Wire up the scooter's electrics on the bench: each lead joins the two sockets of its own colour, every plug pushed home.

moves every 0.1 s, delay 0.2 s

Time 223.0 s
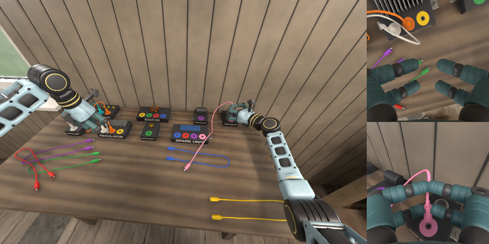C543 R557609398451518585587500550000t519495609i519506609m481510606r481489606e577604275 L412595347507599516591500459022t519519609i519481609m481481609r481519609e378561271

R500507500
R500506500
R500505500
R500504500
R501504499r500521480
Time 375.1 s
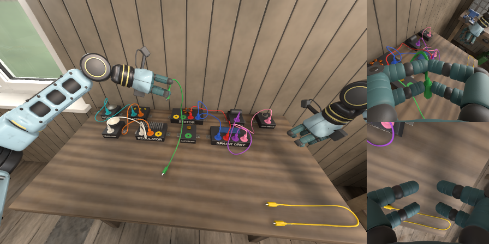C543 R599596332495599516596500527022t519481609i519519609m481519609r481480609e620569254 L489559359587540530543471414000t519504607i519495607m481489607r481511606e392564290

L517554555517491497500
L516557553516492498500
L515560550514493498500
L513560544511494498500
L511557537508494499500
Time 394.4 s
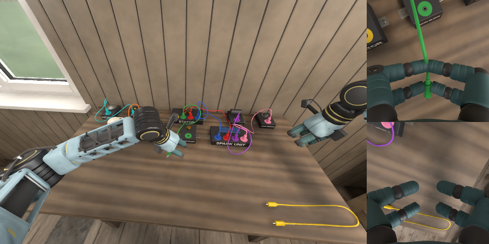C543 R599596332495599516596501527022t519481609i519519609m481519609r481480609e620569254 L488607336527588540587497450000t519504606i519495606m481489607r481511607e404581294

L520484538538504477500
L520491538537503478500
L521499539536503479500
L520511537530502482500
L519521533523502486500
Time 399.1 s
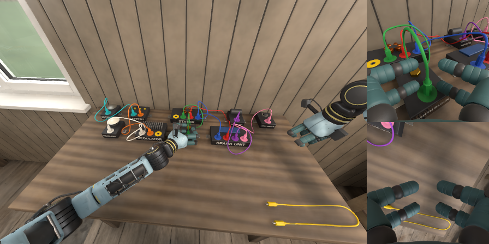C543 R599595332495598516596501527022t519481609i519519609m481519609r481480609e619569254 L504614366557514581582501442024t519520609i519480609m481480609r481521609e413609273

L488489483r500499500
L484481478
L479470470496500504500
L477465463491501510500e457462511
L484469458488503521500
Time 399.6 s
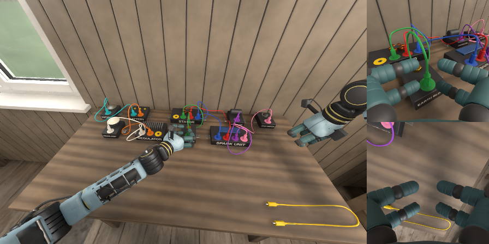C543 R599595332495599516596501527022t519481609i519519609m481519609r481480609e619569254 L500610360557514581582501443022t519519609i519481609m481481609r481519609e408608270

L495479456487506531500
L506490456487511538500
L513496456487515541500
L515500455488519541500e528473545
L515502454488522540500e535475543
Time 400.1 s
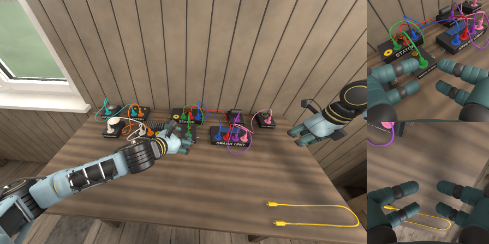C543 R599595332495599516596500527022t519481609i519519609m481519609r481480609e620569254 L497601342550547572574520436022t519519609i519481609m481481609r481519609e397593279

L514503453488524538500e539476539
L513503451488526536500
L514502449488527533500
L514502447488528529500e546482525
L515500446491525522500e539476522
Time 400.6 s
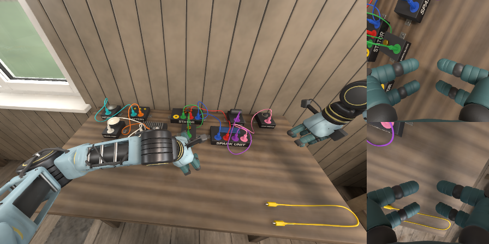C543 R599596332495599516596500527022t519481609i519519609m481519609r481480609e619569254 L503603322533582547531538413022t519519609i519481609m481481609r481519609e410583296

L514499447496520515500e533473518
L511498456498512508500e526475513
L508498468499506504500e518482509
L504499481e512491504
hold
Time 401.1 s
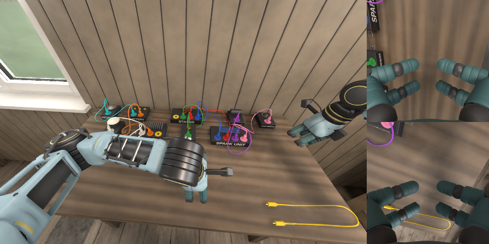C543 R599595332495599516596500527022t519481609i519519609m481519609r481480609e619569254 L509603301522592532495533406022t519519609i519481609m481481609r481519609e426574305

hold
hold
hold
B500498500
B500490500
B500480499
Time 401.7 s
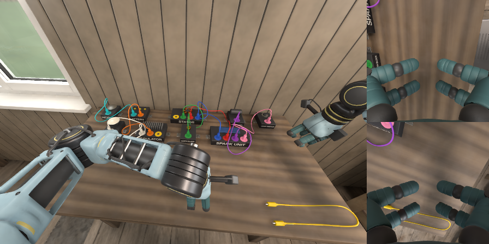C543 R599596332495599516596501527022t519481609i519519609m481519609r481480609e619569254 L510603298521593530493533406022t519519609i519481609m481481609r481519609e429571306

B499469498
B499460498
B499452498
B500446498
B499443498
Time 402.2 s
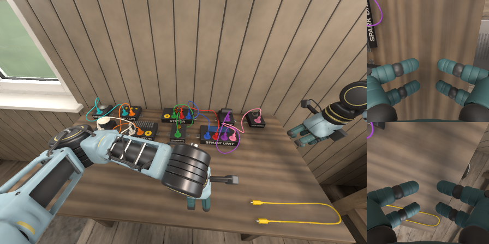C543 R599595332495599516596500527022t519481609i519519609m481519609r481480609e617569254 L510603297521593530493532406022t519519609i519481609m481481609r481519609e427571306

B499441498
B499442497
B499444497
B499448498
B500454498
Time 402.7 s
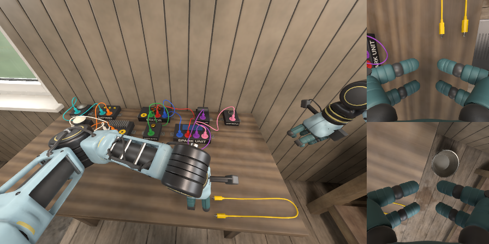C543 R599596332495598516596501527022t519481609i519519609m481519609r481480609e616569254 L510603298521593530493532406022t519519609i519481609m481481609r481519609e425571306

B500462498
B499471499
B499482499
B500492499
hold
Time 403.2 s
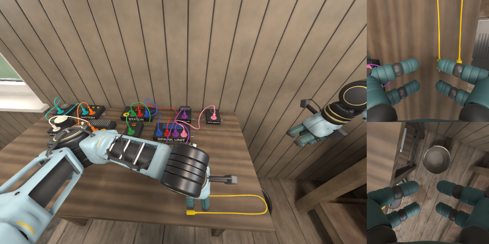C543 R598596332495599516596501527022t519481609i519519609m481519609r481480609e617569254 L509603298521593530493532406022t519519609i519481609m481481609r481519609e426571306

hold
hold
hold
hold
hold
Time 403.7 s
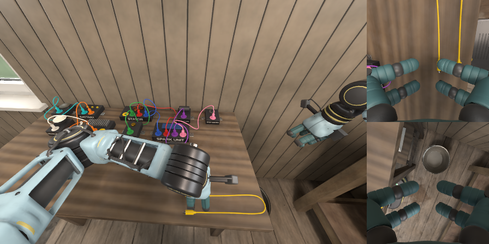C543 R599596332495599516596500527022t519481609i519519609m481519609r481480609e620569254 L510603297521593530493532406022t519519609i519481609m481481609r481519609e429571306

hold
L498509500496500502500
L498521500490500506500
L497537501480500511500
L497548501474500515500
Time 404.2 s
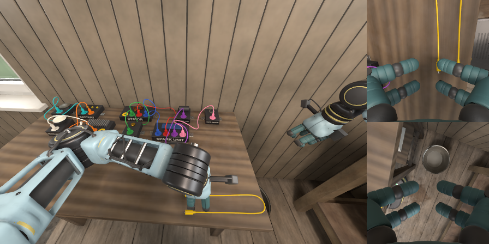C543 R599596332495599516596500527022t519481609i519519609m481519609r481480609e619569254 L510605298520594528493530405022t519519609i519481609m481481609r481519609e429572306

L496547501478500513500
L496538500487500508500
L497523500
hold
hold
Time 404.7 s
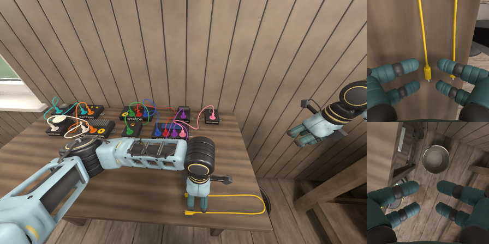C543 R599596332495599516596501527022t519481609i519519609m481519609r481480609e619569253 L508623298503600500490501400022t519519609i519481609m481481609r481519609e431579304

hold
hold
L499503500500498500500
L499507500499496500500
L499513501499493500500
L500517501500492499500
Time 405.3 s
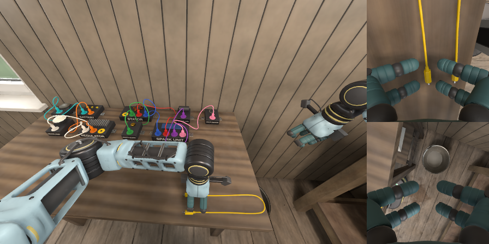C543 R599596332495599516596501527022t519481609i519519609m481519609r481480609e619569254 L508625298503600500491500400022t519519609i519481609m481481609r481519609e431580303

L500520501500493499500
L499519500
L499515500500498500500
L499510499
L499506499
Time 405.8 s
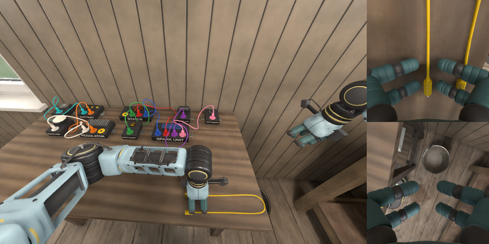C543 R599596332495599516596501527022t519481609i519519609m481519609r481480609e619569254 L508633299504600499500499400022t519519609i519481609m481481609r481519609e430584302

L499505499
hold
Lm500500502
hold
Lr500501502
Lt500495500i500505500m500504501r500496501
hold
Lt500495500
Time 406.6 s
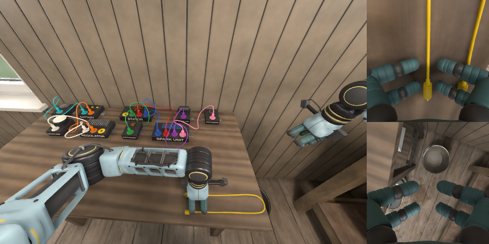C543 R599596332495598516596501527022t519481609i519519609m481519609r481480609e619569254 L508634299503600500501500400022t519519609i519481609m481481608r481519608e430585302

Lt500495501i500504501m500503502r500497502
Lt500496501i500504501m500503502r500497502
Lt500496501i500504501m500503502r500497502
Lt500495500i500505500m500498501r500502501
Lt500495500i500505500
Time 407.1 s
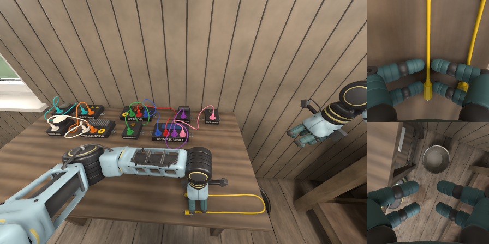C543 R599596332495598516596501527022t519481609i519519609m481519609r481480609e619569254 L508634299503600500501500400007t519511609i519488609m481487608r481514608e430585302

Lt500495500i500505500
Lt500495501i500504501m500498502r500502502
Lt499500500i500500501
Lt500494495i500510493m500510495r500490495
Lt500488488i500519482m500519485r500481485
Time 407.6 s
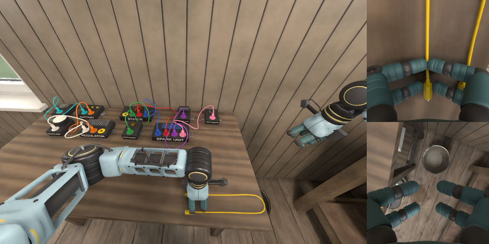C543 R599596332495598516596500527022t519481609i519519609m481519609r481480609e619569254 L508634299504600500501500400000t519506609i519492609m481486608r481514608e430585302

Lt501484485i500523474m500523478r500477478
Li500522476m500521480r500479480
Lt500486486i500521477
Lt500486486
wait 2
L499494499
L499483499
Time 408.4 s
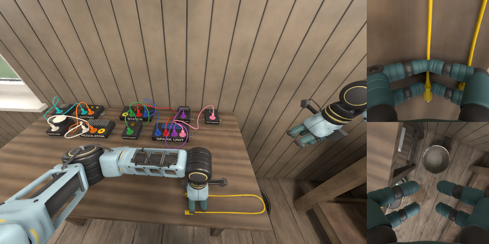C543 R599596332495598516596501527022t519481609i519519609m481519609r481480609e619569254 L508634299503600500501500400000t519504607i519494607m481489606r481511606e430585301

L500467500500499498500e500485507
L500452500500498496500
L501436502500496491500
L502424503499494486500
L502417505499492481500
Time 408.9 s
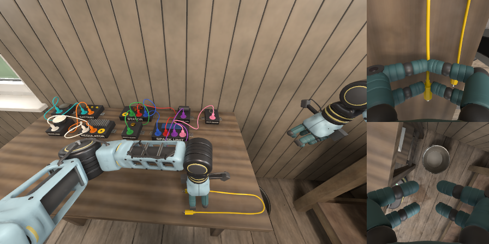C543 R599596332495599516596501527022t519481609i519519609m481519609r481480609e619569254 L508622299507600500502500400000t519504607i519494607m481489606r481511606e430581303

L502415506498490478500
L502415506498490476500
L502414506497489475500
L502414505496490475500
L501414505495490476500
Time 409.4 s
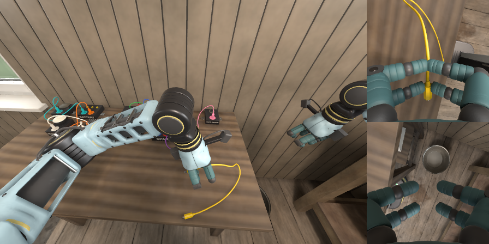C543 R599596332495599516596501527022t519481609i519519609m481519609r481480609e619569254 L511586301536593501515495401000t519504607i519494607m481489606r481511606e425573305

L500415505494490477500
L500414504493490478500
L499414504492490478500
L499414504492490479500
L498418503492491480500
